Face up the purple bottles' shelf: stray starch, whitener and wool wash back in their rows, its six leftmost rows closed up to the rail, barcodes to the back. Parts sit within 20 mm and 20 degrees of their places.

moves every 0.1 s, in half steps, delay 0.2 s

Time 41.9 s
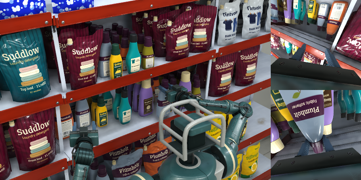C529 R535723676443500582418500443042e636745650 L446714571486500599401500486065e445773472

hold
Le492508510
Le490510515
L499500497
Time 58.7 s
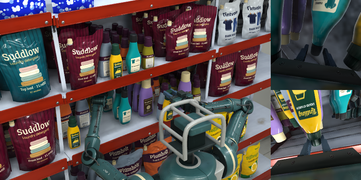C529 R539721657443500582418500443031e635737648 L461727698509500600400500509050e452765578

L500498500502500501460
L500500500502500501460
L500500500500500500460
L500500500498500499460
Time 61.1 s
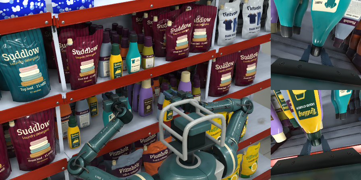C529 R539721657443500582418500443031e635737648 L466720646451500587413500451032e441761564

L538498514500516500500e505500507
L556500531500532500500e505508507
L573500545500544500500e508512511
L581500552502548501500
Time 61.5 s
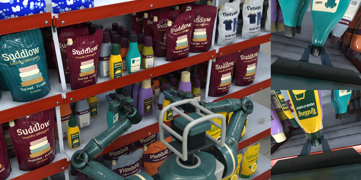C529 R539721657443500582418500443031e635737647 L473720645452500588412500452032e443760567

L573498545502544501500
L559498537500538500500
L539498524500526500500
L524498515502516501500
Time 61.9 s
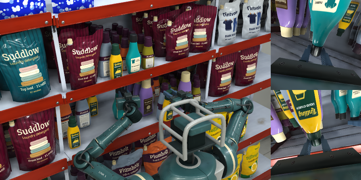C529 R539721657443500582418500443031e635737648 L488720655482500598402500482032e445764570

L510498506
hold
L501498498
hold
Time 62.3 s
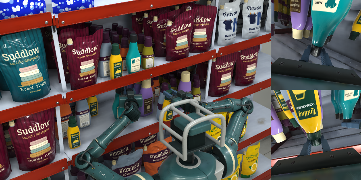C529 R539721657443500582418500443031e635737648 L493720658492500600400500492032e446765571

L501500498
L501508498499500497500
L501516498
L500524500
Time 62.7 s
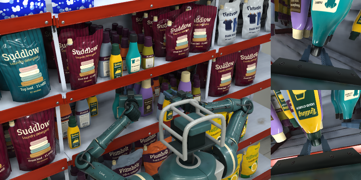C529 R539721657443500582418500443031e635737648 L493720658492500600400500492032e446765571

L500530500
L500524500
L501514498
hold
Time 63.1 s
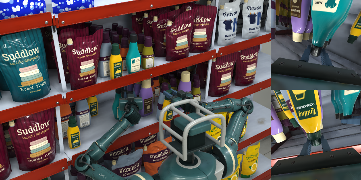C529 R539721657443500582418500443031e635737648 L493726658492500600400501492032e445769570

L500504500498498499523
hold
L501502503500500500500
hold
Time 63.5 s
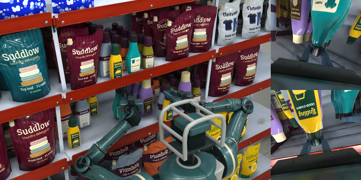C529 R539721657443500582418500443031e635737648 L493727658491500600400501491042e445770570

hold
hold
L500500484e493494492
L499500465500496500500e486490483
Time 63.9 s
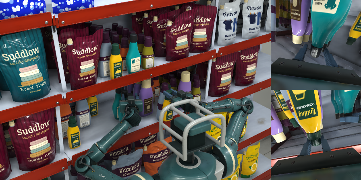C529 R539721657443500582418500443031e635737648 L493727658492500600400501492055e445770570

L488502448499488502500e488494484
L475506443499478502500e487492486
L453516449498464499500
L435516460500454500500
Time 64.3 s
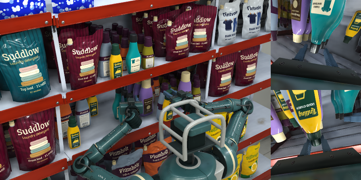C529 R539721657443500582418500443031e635737647 L491727650486500599401500486055e443769567

L425516479500452500500
L417516502500456500500
L409512532500464500500e500500500
L409510557500472500500
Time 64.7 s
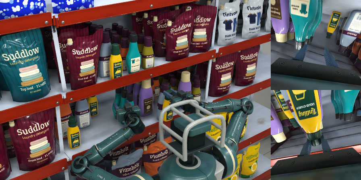C529 R539721657443500582418500443031e635737647 L478731643456500590410501456055e442767566

L414506576500482500500e503502506
L422504587500492500500e508498511
L434500582e508498514
L449500568e511500517
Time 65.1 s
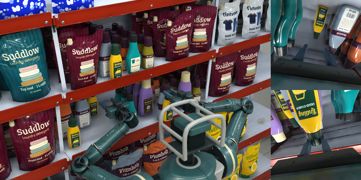C529 R539721657443500582418500443031e635737648 L459733657440500580420500440055e443768567

L467500548e508500514
L481498531e509494509
L494498515
hold
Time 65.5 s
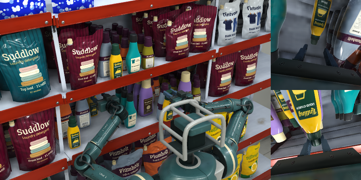C529 R539721657443500582418500443031e635737647 L449733670440500580420500440055e445767570

hold
hold
L493500512
L485498526
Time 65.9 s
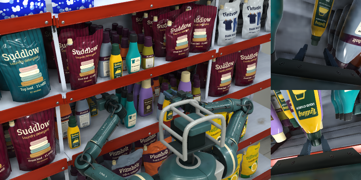C529 R539721657443500582418500443031e635737647 L449733671440500580420500440055e445767570

L475498541
L470498550
L470498545
L475498537
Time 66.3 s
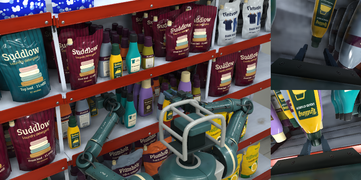C529 R539721657443500582418500443031e635737647 L445733678440501580420500440055e448766574

L482498524502500501500
L490498515
hold
hold
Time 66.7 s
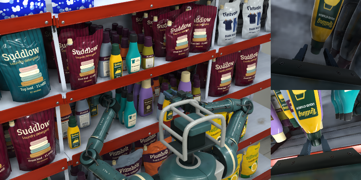C529 R539721657443500582418500443031e635737647 L440733685440500580420500440055e451765576

hold
L498502499500498500460
L498502499500500500460
L500500500500500500460e498492499
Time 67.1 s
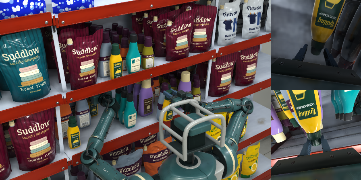C529 R539721657443500582418500443031e635737647 L440732685440500580420500440055e451765577

L500498500500500500460
L500498500500500500465
L500500500
hold
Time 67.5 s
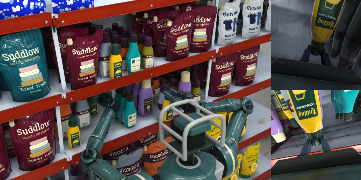C529 R539721657443500582418500443031e635737648 L440733685440500580420500440031e451764576

hold
L502488497
L506476490501498498500
L517466469500494500500
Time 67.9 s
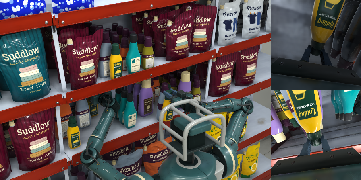C529 R539721657443500582418500443031e635737648 L440733685440500580420500440030e451764576

L527466451500490500500
L530476441500488500500
L529488443502488501500
L521494457502492501500e491496491
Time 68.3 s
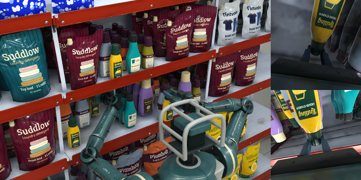C529 R539721657443500582418500443031e635737648 L444726678436501577423500436030e450762575

L512498475500494500500
L505498487
hold
hold
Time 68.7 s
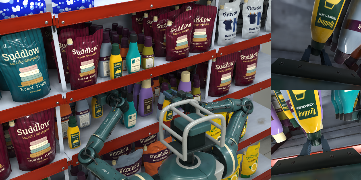C529 R539721657443500582418500443031e635737647 L448726670432500573427500432030e449761574

hold
L500510500
L500520500
L500528500
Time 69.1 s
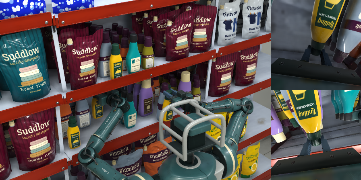C529 R539721657443500582418500443031e635737647 L448726670432500573427500432030e448762574

L500528500
L502522501
L502514501
L502506501
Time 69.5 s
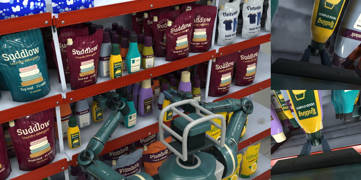C529 R539721657443500582418500443031e635737647 L448731670432500573427500432030e448765573

L500504500500500500531
hold
hold
hold
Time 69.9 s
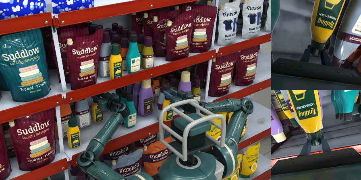C529 R539721657443500582418500443031e635737647 L448733670432500573427500432040e448766573

hold
hold
hold
hold
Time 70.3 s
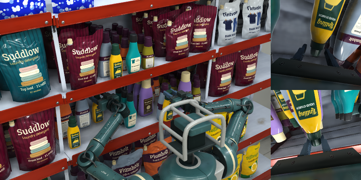C529 R539721657443500582418500443031e635737647 L448733670432500573427500432061e448766573

R490498497 L511498488
R477500492 L522498476500502500500
R456502485 L534500468500508500500e487502486
R436502479 L538500464500512500500e485502482
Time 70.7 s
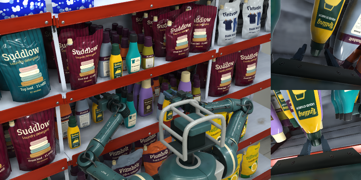C529 R538721657443500582418500443031e632735648 L450733668432500573427500432061e447766573

R417504472499498502500 L537500466500516500500e482504479
R407506467 L534502468500516500500e482506479
R402506466 L536500460500512500500
R403504465e392462488 L532500447500506500500
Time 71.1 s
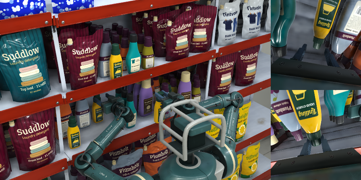C529 R523722652442500582418499442031e613726650 L457733661440500580420500440061e443767568

R405506466500498500500e397470480 L515500428
R403506465e401478477 L490500410
R402506466e402488475 L466500397
R404506467501498498500e406492471 L448500391
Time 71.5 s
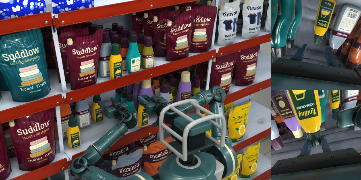C529 R502723644442500581419499442031e590720646 L462733648443499582418501443061e438769561

R410506468e416496470 L437500390
R418504471500498500500e426500468 L435498391
R431504476e440504472 L434498392
R446502482500498500500e455504478 L436500396
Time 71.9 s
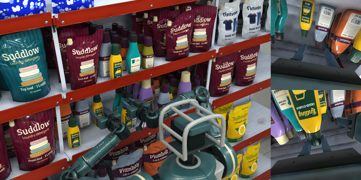C529 R482725637441500581419500441031e571719640 L451733625443499582418500443061e429771537

R466500488e472502485 L445500410
R482500492 L456498427
R492500498 L470498451
L481500471
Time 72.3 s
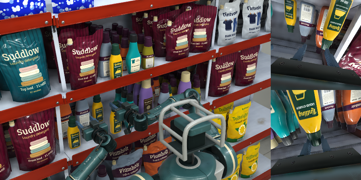C529 R472725634441501581419500441031e564719636 L438733604443499582418500443061e429772507

L491500488
hold
hold
hold
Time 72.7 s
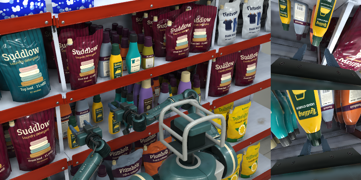C529 R471725634441501580420500441031e564720636 L434733599443500582418500443061e430771499

R492498510 L497500505
R484498525 L492500510
R468500549502498501500 L486500522
R456500567e495518513 L480500532
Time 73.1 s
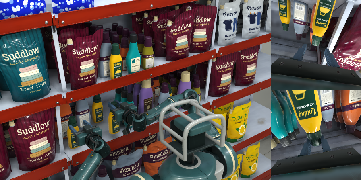C529 R470725635441501580420500441031e563720636 L434732600443500582418500443061e430771500

R449502575e488520509 L478500536
R449504572e484522507 L475500532
R456510563e483524506 L477498529500502500500
R464516553e484522505 L484500525
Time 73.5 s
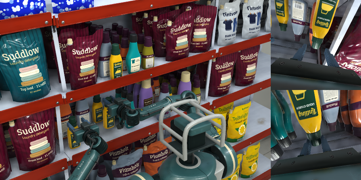C529 R461726649440500580420500440031e561725638 L430733606443500582418500443061e429773507

R475524537 L488500518500500500500
R484526521 L490498515
R493522508 L492498510
R497514501 L496500507
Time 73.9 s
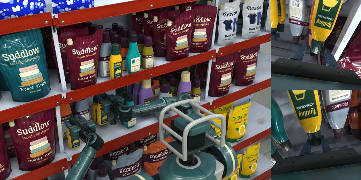C529 R454730659440500580420500440031e558730640 L426733611443500582418500443061e428774510

R500508500
hold
hold
R500502500500500500531 L498500499500500500460
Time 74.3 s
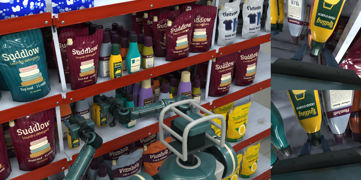C529 R453732660440500580420500440031e558731640 L425732612443500582418500443061e428774511

L498500499500500500460
L500500500500500500460
L500500500500500500460
L500500500500500500462
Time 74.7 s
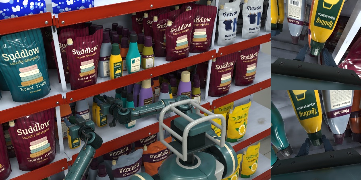C529 R453733660440500580420500440050e558731640 L425732612443500582418500443043e428774511

L500500500
hold
hold
hold
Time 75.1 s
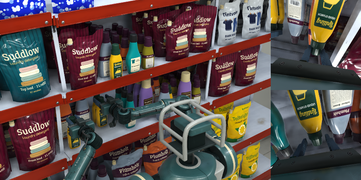C529 R453733660440500580420500440062e558731640 L425732612443500582418500443031e428774511

hold
R509500487 L503490504
R522500469 L510480510
R541498443e515478497 L527470526
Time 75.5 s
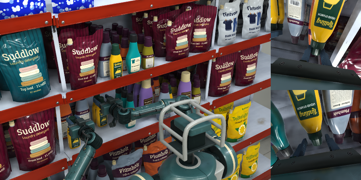C529 R453733660440500580420500440062e558731640 L425732612443500582418500443031e428774512

R559496423e522470494 L543470547
R578494417e530468496 L560476565
R591492427e538470501 L571486578
R603488454500502500500e556472510 L577492584
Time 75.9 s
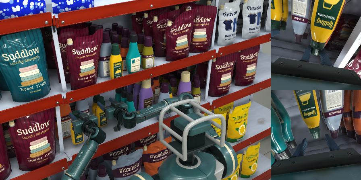C529 R463732646440499580420500440062e563725640 L432727620443500582418500443031e428772529

R613486482e573478520 L577496584500500500500
R619482511e597486531 L575498580
R621478533498502499500e613498535 L570498575
R620478544498504499500e624508532 L558498564
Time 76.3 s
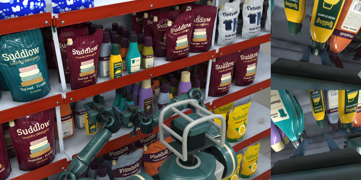C529 R486730638440499580420500440062e579721644 L448726637443500582418500443031e434768553

R621478546e632518525 L545500550
R622478544e639530517 L530500533
R622478544500502500500e642542508 L520498518
R619478545500504500500e640552495 L510498508
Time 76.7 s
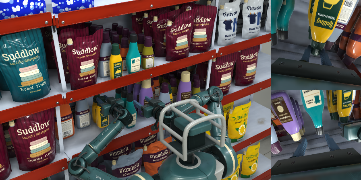C529 R511725647441500581419500441062e607724650 L459726650443500582418500443031e441765565

R614480545e634562485
R600482537e615562479
R582486529500502500500e588556478
R555492521e556540481
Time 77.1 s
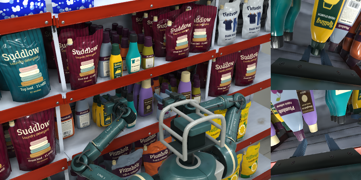C529 R536721657442500582418500442062e635737647 L461725651443500582418500443031e442765566

R532496513
R515496506
hold
hold
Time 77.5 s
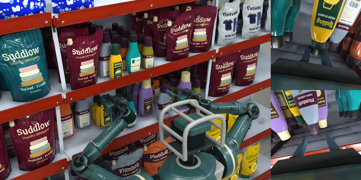C529 R546719661443500582418500443062e644743644 L461726651443500582418500443031e442765566

hold
L501510503
L501522503
L501530503
